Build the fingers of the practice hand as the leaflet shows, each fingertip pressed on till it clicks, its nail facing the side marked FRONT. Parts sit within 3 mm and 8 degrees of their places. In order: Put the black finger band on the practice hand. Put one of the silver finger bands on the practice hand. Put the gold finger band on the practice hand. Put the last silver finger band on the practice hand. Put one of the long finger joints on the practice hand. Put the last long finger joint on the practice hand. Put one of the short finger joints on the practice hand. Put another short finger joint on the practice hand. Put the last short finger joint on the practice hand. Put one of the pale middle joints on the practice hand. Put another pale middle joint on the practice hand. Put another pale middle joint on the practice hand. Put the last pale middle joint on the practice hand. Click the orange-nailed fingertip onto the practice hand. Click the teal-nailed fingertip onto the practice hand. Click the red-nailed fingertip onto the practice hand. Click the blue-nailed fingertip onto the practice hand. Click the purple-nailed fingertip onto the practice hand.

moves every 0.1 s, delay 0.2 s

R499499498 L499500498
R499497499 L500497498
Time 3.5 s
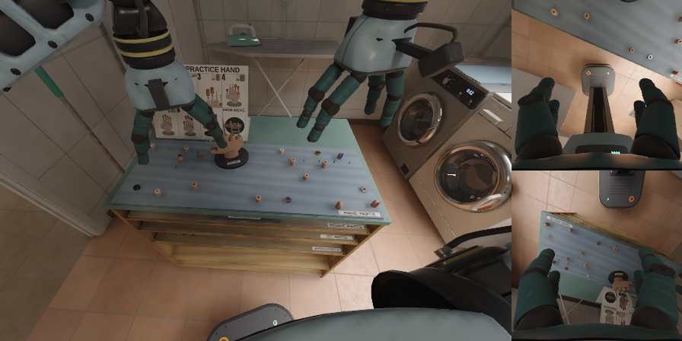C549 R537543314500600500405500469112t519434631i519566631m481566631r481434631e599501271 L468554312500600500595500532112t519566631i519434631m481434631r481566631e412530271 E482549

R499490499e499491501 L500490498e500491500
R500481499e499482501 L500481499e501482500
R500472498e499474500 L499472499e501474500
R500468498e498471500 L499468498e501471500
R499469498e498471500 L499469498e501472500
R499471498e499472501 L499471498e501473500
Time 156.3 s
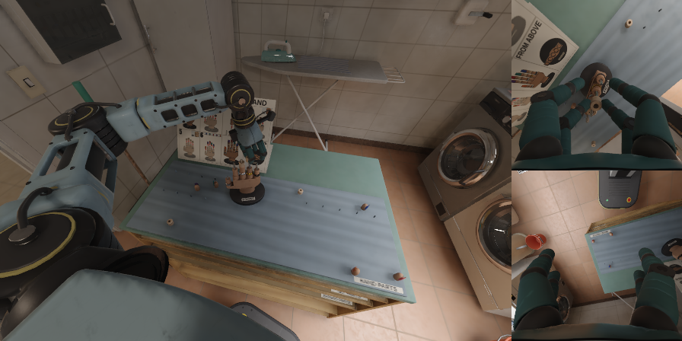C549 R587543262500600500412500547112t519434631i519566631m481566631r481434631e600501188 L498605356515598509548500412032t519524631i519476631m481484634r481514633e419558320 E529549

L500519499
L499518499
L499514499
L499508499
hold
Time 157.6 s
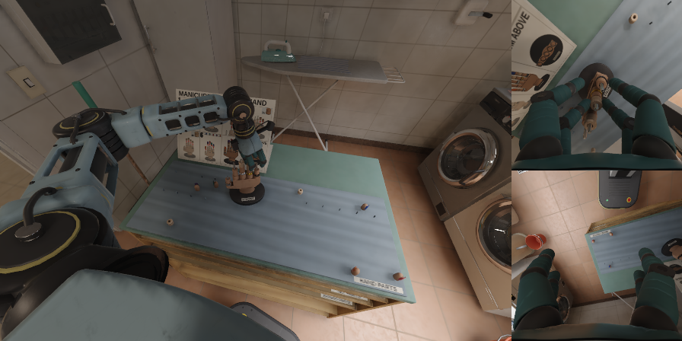C549 R587543262500600500412500547112t519434631i519566631m481566631r481434631e600502188 L498612356515598509548500412033t519524631i519476631m481483634r481516634e419560320 E529549

L497464498t500498500i500501500m500495499r500505499
L490462494500500501500i500503500m500492499r500509499
L479468488m500494499r500507499
L463485481499500503500m500497499r500504499
L449502475498500503500m500500499r500500499
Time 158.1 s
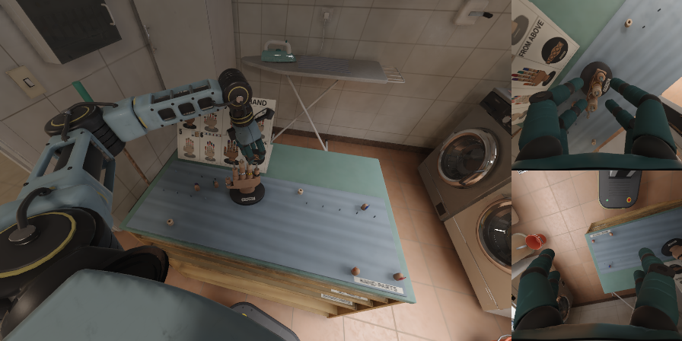C549 R587543262500600500412500547112t519434631i519566631m481566631r481434631e600501188 L495600355515598509548501412033t519524631i519475631m481475632r481524632e417556319 E529549

L439519471497500504500
L434529468497500504500
L432536466497500505500
L432539466496500506500
L432540466496500506500
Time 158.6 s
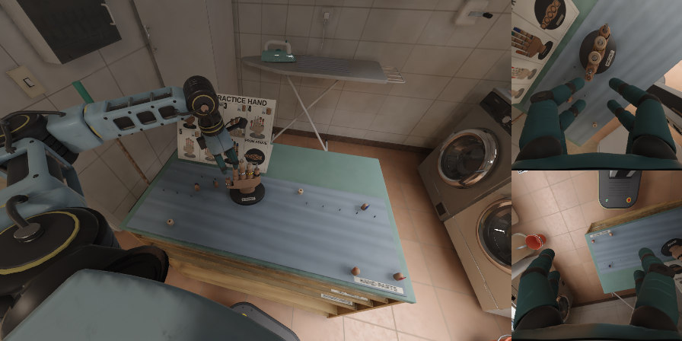C549 R588543262500600500412500547112t519434631i519566631m481566631r481434631e600502188 L472606344511599507548501412032t519524631i519475631m481476631r481524631e399553304 E529549

L432540466496500506500
L433540466496500505500e476481448
L434540466497500505500
L440542469497500504500
L448543473498500504500
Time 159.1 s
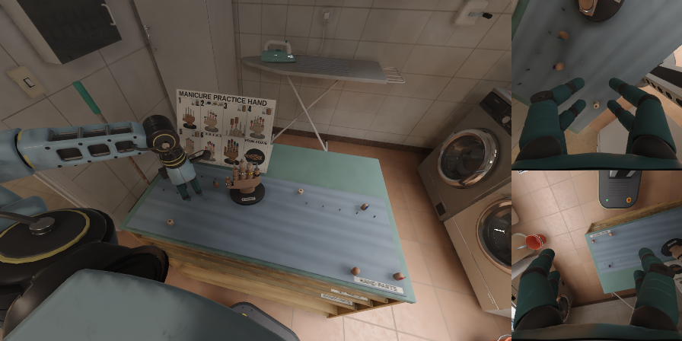C549 R588543262500600500412500547112t519434631i519566631m481566631r481434631e600502188 L444624330503600502548500412032t519524631i519476631m481476631r481524631e387546282 E529549

L464538481
L479532488
L491520494
hold
L499503499
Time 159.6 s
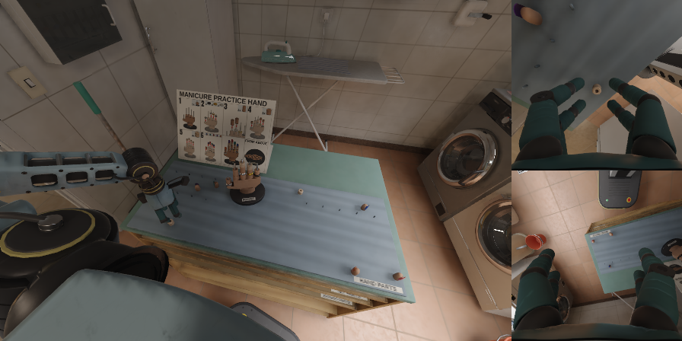C549 R588544262500600500412500547112t519434631i519566631m481566631r481434631e600502188 L430639323500600500548500412032t519524631i519476631m481476631r481524631e385543276 E529549

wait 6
L501499499
hold
hold
hold
L500507499
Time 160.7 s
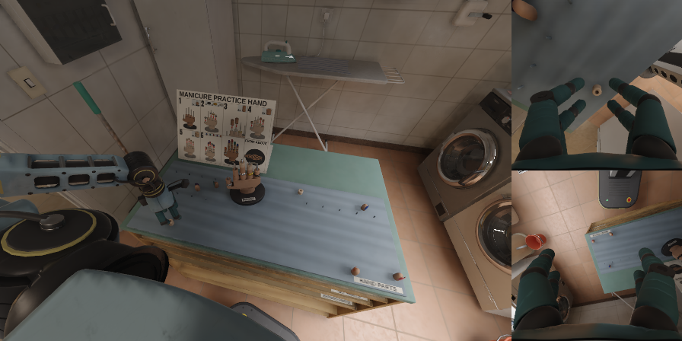C549 R588544262500600500412500547112t519434631i519566631m481566631r481434631e600502188 L430640323500600500548500412032t519524631i519476631m481476631r481524631e385543276 E529549

L501515499
L501521499
L501522499
L500519499
L500515498
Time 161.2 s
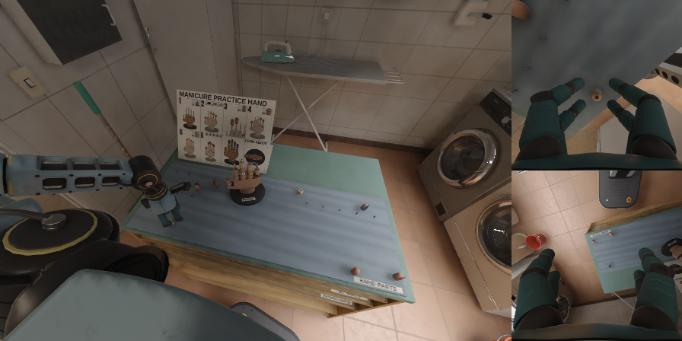C549 R588544262500600500412500547112t519434631i519566631m481566631r481434631e600502188 L430646323500600500548500412032t519524631i519476631m481476631r481524631e386545280 E529549

L500511498500500500500
L500508498
hold
hold
hold
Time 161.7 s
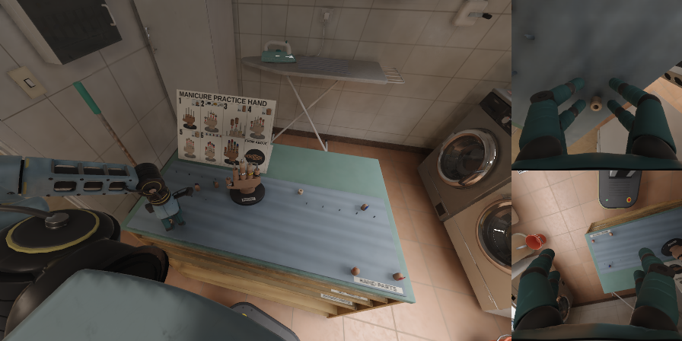C549 R588544262500600500412500547112t519434631i519566631m481566631r481434631e600502188 L430650323500600500548500412032t519524631i519476631m481476631r481524631e387546283 E529549

hold
Lm500506502r500495502
hold
Lm500506501r500494501
Lm500509499r500491499
Lm500510499r500491499
L500500499m500510499r500491499
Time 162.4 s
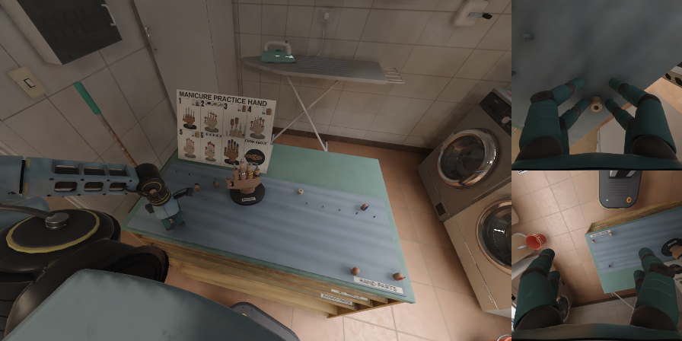C549 R588544262500600500412500547112t519434631i519566631m481566631r481434631e600502188 L430651323500600500548500412032t519524631i519476631m481481633r481519633e387546283 E529549

Lm500510498r500491498
Lm500511497r500490498
Lm500511496r500490497
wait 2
L500493499
L501484500
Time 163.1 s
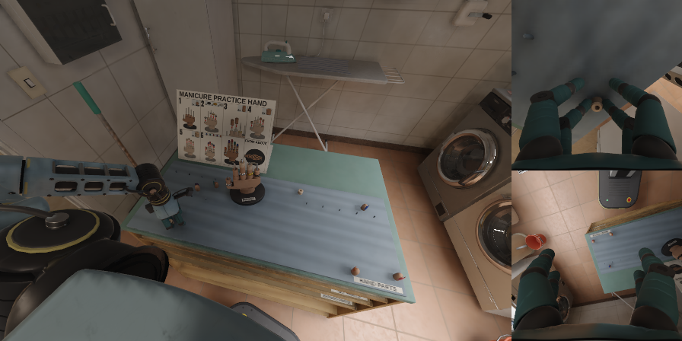C549 R588544262500600500412500547112t519434631i519566631m481566631r481434631e600502188 L430651323500600500548500412032t519524631i519476631m481486633r481515633e387547283 E529549

L506471502e496496487
L514460505
L528452511
L542448517
L552448523
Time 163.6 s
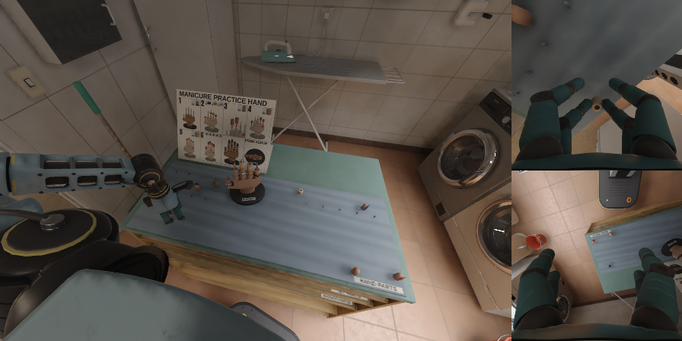C549 R588543262500600500412500547112t519434631i519566631m481566631r481434631e600501188 L434639325500600500548500412032t519524631i519476631m481486633r481515633e386545279 E529549

L558449526
L561450526
L562450526
L562450526
L563451526
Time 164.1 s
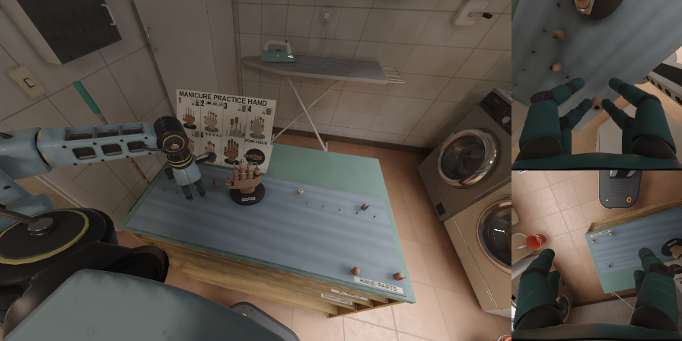C549 R588543262500600500412500547112t519434631i519566631m481566631r481434631e600501188 L456618335500600500548500412032t519524631i519476631m481486633r481515633e392551295 E529549

L565454527e553507555
L568459528
L570467530
L571477530
L567492528
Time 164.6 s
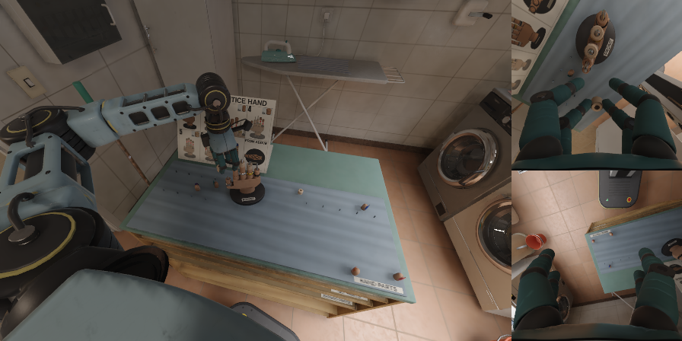C549 R588543262500600500412500547112t519434631i519566631m481566631r481434631e600501188 L482601347500600499548499412032t519524631i519476631m481486633r481515633e413555317 E529549

L559505524
L542515516
L524520509
L510516503
hold
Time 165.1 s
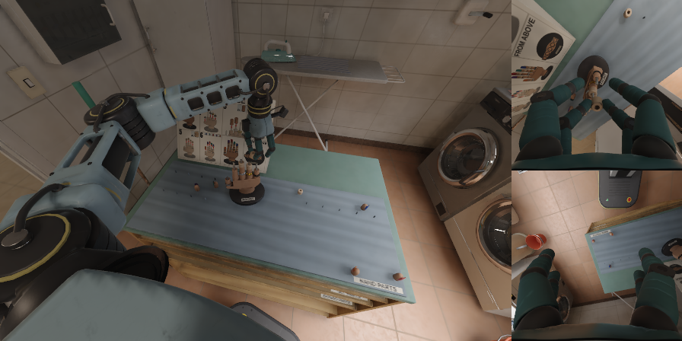C549 R587543262500600500412500547112t519434631i519566631m481566631r481434631e599502187 L503602357499600499548499412032t519524631i519476631m481486633r481515633e434556326 E529549

hold
L500501499
hold
hold
hold
L499500499
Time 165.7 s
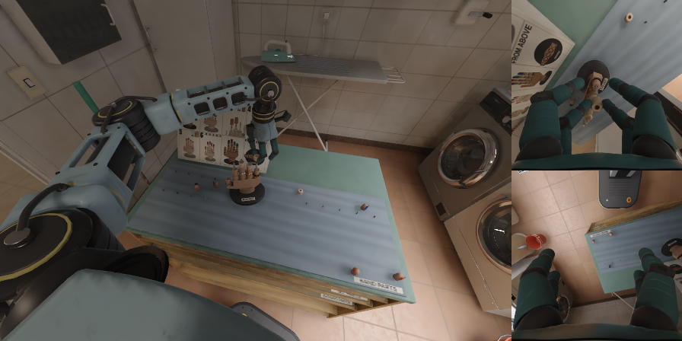C549 R587543262500600500412500547112t519434631i519566631m481566631r481434631e600502188 L505605357500600500548500412032t519524631i519476631m481486633r481515633e435557326 E529549

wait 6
L499502499
L499505499
L499508500
L499509500
L499509500
L499508499
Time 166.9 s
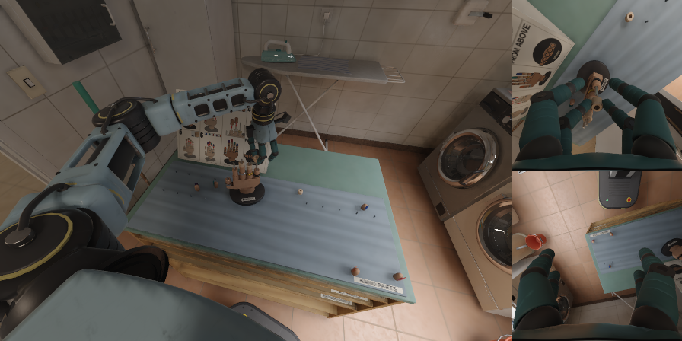C549 R587543262500600500412500547112t519434631i519566631m481566631r481434631e600502188 L504606357500600500548500412032t519524631i519476631m481486633r481515633e435558326 E529549

L499509499
L499511499
L499515499
L500518499
L499517499
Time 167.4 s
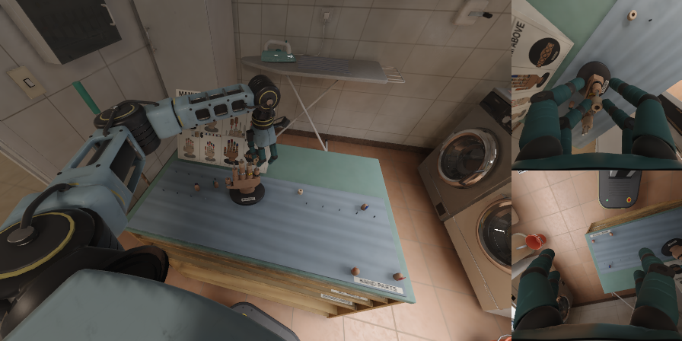C549 R587543262500600500412500547112t519434631i519566631m481566631r481434631e600502188 L504611358500600500548500412032t519524631i519476631m481486633r481515633e435560326 E529549

L499514499
hold
hold
hold
L499500499
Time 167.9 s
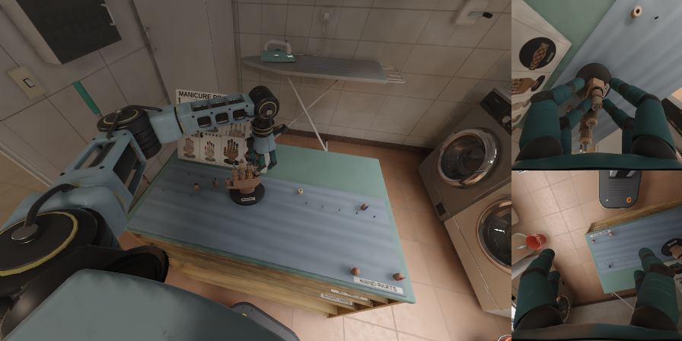C549 R587543262500600500412500547112t519434631i519566631m481566631r481434631e600502187 L504616357500600500548500412032t519524631i519476631m481486633r481515633e435562325 E529549

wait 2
Lm500505498r500495498
L499499499m500499500r500499500
L499494499t500502500i500498500m500498500r500502500
L499487499t500505500i500495500m500496500r500504500
L500477499t500503500i500497500m500496499r500504499
L500469499t500499500i500501500m500495499r500505499
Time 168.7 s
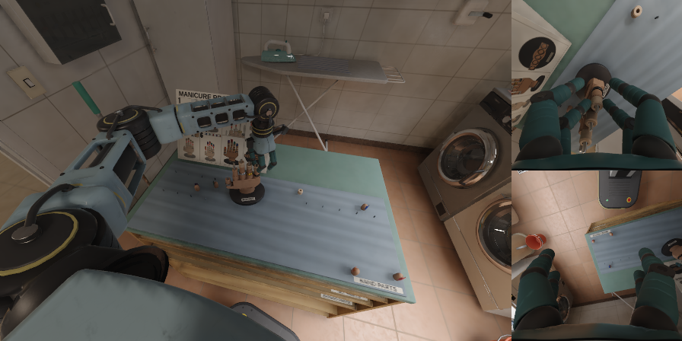C549 R587543262500600500412500547112t519434631i519566631m481566631r481434631e600502188 L504615357500600500548500412036t519526631i519474631m481483633r481517634e434561326 E529549

L500468499t500497500i500503500m500491499r500508499
L499471499t500497500i500503500m500494499r500506499
L499481499r500503499
Lm500500499r500500499
hold
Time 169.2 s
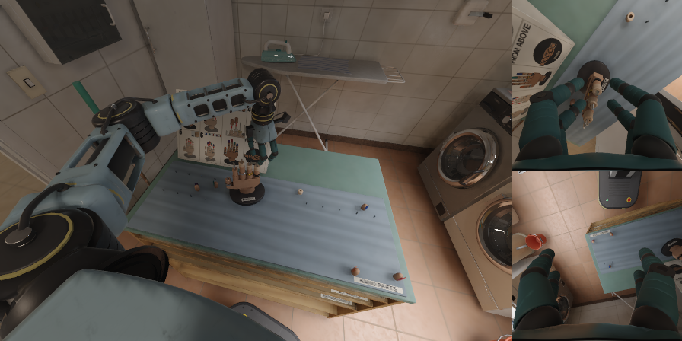C549 R587543262500600500412500547112t519434631i519566631m481566631r481434631e600502188 L504604358500600500548500412033t519524631i519475631m481475632r481525632e435558326 E529549

hold
hold
B501497495
B504489482
B508479464
B511470449
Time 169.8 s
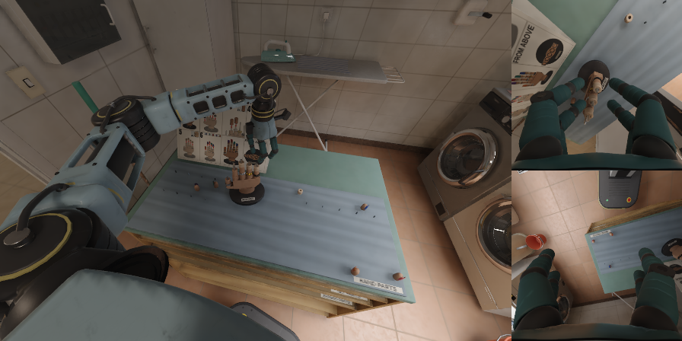C549 R588543262500600499412500547112t519434631i519566631m481566631r481434631e602502186 L505603358500600500548500412033t519524631i519475631m481476631r481524632e438557326 E529549

B512465441
B512465442
B510471451
B507481467
B503492485
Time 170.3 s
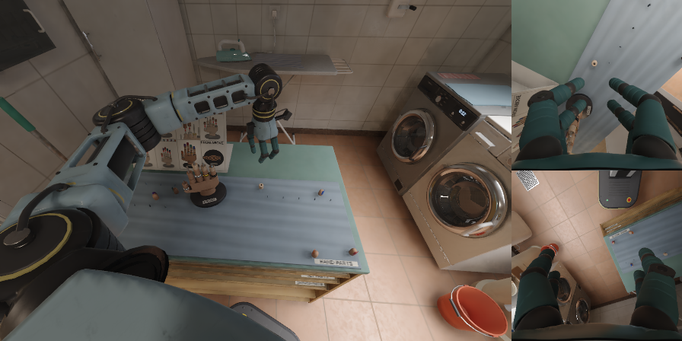C549 R587544262499600500412499547112t519434631i519566631m481566631r481434631e599502185 L504603357499600500548500412033t519524631i519475631m481476631r481524632e436557327 E529549

hold
hold
hold
hold
hold
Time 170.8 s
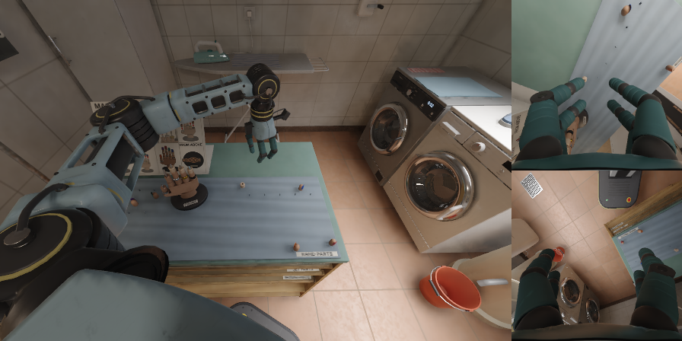C549 R587543262500600499412500547112t519434631i519566631m481566631r481434631e601502187 L504603358500600500548500412033t519524631i519475631m481476631r481524632e436557326 E529549

hold
hold
hold
hold
hold
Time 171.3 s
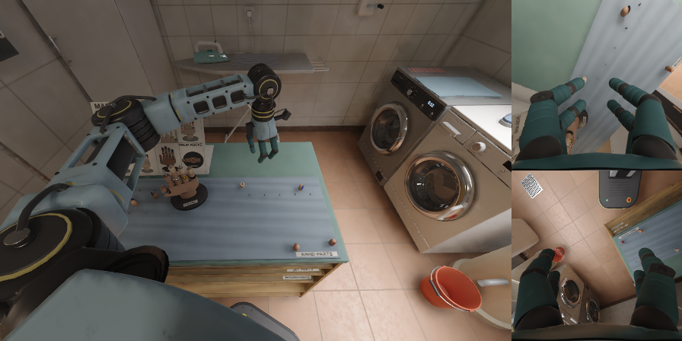C549 R587543262500600500412500547112t519434631i519566631m481566631r481434631e600502188 L504603358500600500548500412033t519524631i519475631m481476631r481524632e435557326 E529549

hold
hold
L496507500
L491516502500501500500
L484530505500502500500
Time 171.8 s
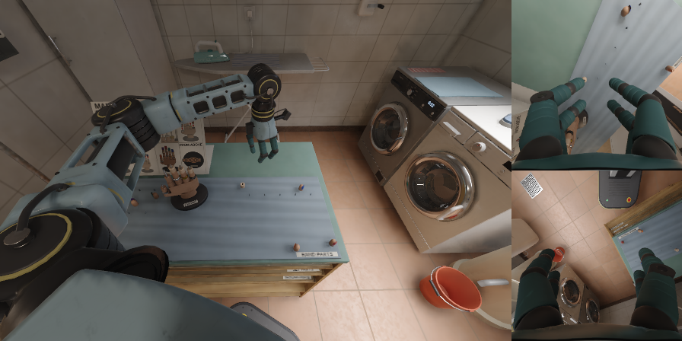C549 R587543262500600500412500547112t519434631i519566631m481566631r481434631e600502188 L504603358500600500548500412033t519524631i519475631m481476631r481524632e435557326 E529549

L479541508500504500500
L475552509500505500500
L472559510501506500500
L474560509501506500500
L479555507501505500500
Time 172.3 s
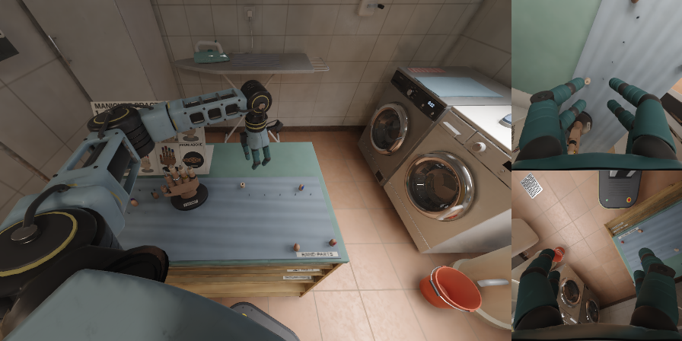C549 R587543262500600500412500547112t519434631i519566631m481566631r481434631e600502188 L497618360500600499544500410033t519524631i519475631m481476631r481524632e429563324 E529549

L486544504
L492532502
L497519500
hold
hold
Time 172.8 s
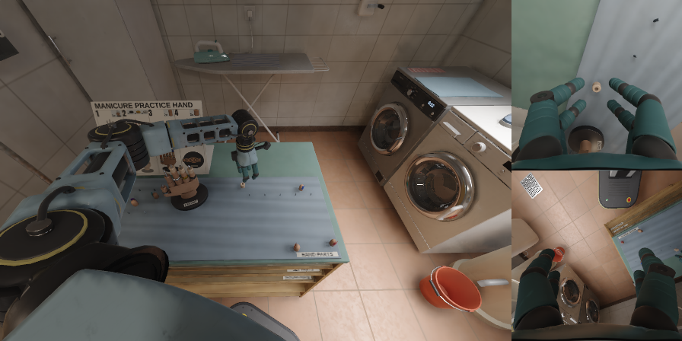C549 R587543262500600500412500547112t519434631i519566631m481566631r481434631e600502188 L491638363500600500539500408033t519524631i519475631m481476631r481524632e428568322 E529549

hold
hold
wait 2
L500507499500501500500
L500515498
L500521498500501499500
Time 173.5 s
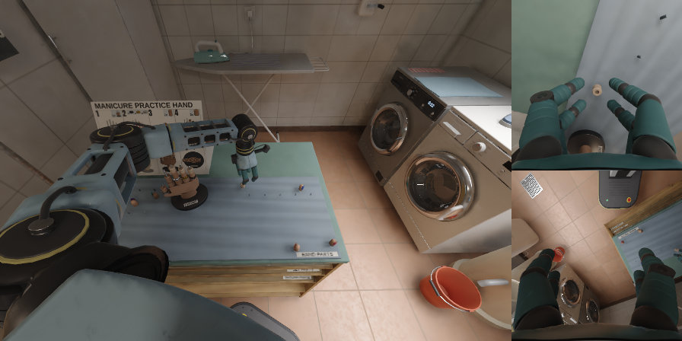C549 R587543262500600500412500547112t519434631i519566631m481566631r481434631e600502188 L491640363500600500539500408033t519524631i519475631m481476631r481524632e428569322 E529549

L500522499
L499519499
L499516499
L499511499
L500508499
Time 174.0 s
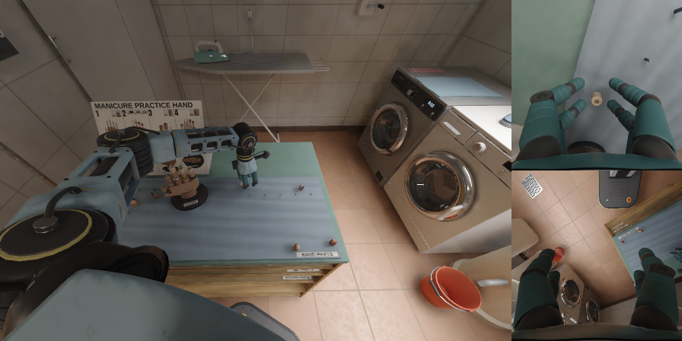C549 R587543262500600500412500547112t519434631i519566631m481566631r481434631e600502188 L491648363500600500538500408033t519524631i519475631m481476631r481524632e429572321 E529549

hold
hold
hold
hold
Lm500507500r500493500
Lm500506501r500494501
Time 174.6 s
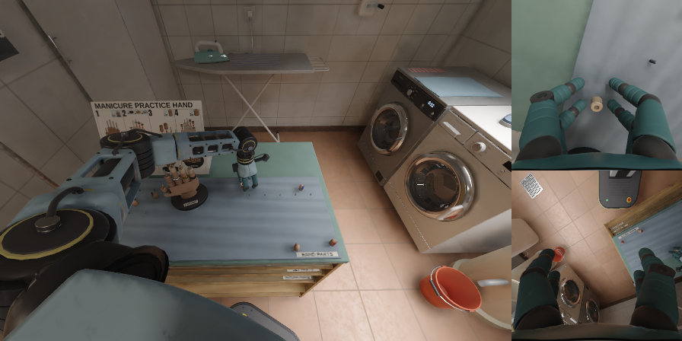C549 R587543262500600500412500547112t519434631i519566631m481566631r481434631e600502188 L491650363501600500538500408033t519524631i519475631m481476631r481524632e430573321 E529549

Lm500506501r500494501
Lm500507501r500493501
Lm500508500r500492500
Lm500509499r500491499
Lm500511497r500489497
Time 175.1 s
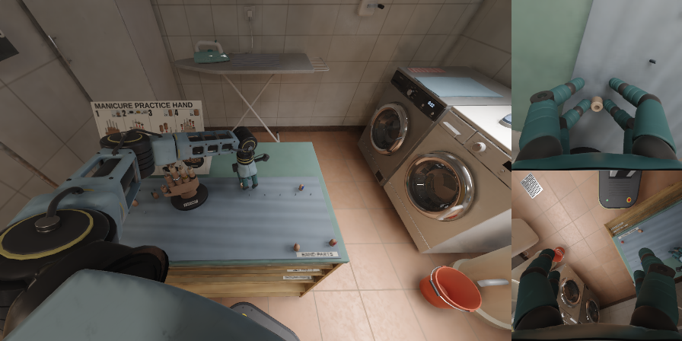C549 R587543262500600500412500547112t519434631i519566631m481566631r481434631e600502188 L491650363501600500538500408033t519524631i519475631m481484633r481516633e430573321 E529549

hold
hold
L500493499
L499485499
L494471498
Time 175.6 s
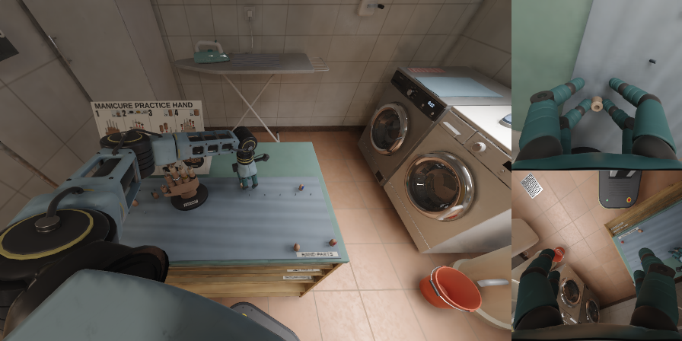C549 R587543262500600500412500547112t519434631i519566631m481566631r481434631e600502188 L491650363500600500538500408033t519524631i519475631m481485633r481515633e430572321 E529549

L487460496
L473450492
L460444488
L449442486
L443443484
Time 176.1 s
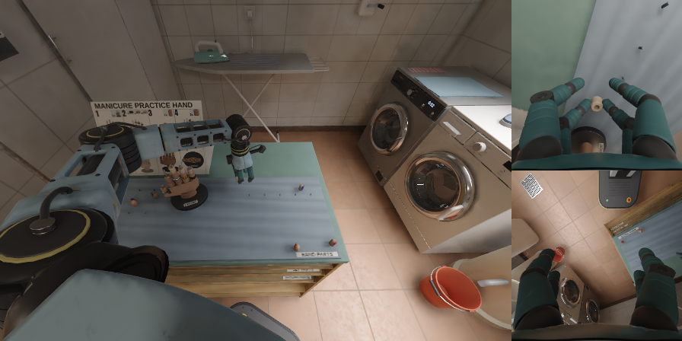C549 R587543262500600500412500547112t519434631i519566631m481566631r481434631e600502187 L484634361501600501538501408032t519524631i519476631m481485633r481515633e420566319 E529549

L441444483499500501500
L440445483
L439445483
L438447483
L438452482
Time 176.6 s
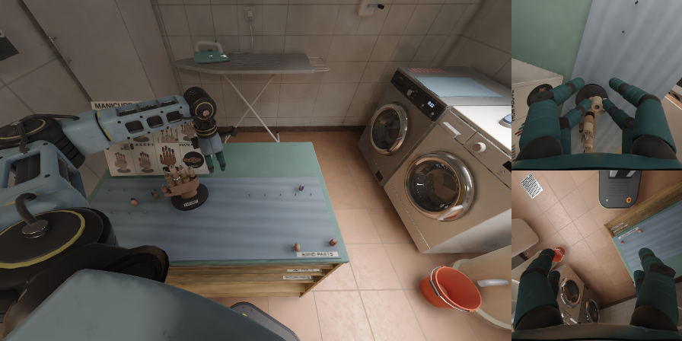C549 R588543262500600499412500547112t519434631i519566631m481566631r481434631e600502188 L461611355501600501539501408032t519524631i519476631m481485633r481515633e400555306 E529549

L440459482
L445474484
L452490486
L465505489e488495474
L478514493e493499484
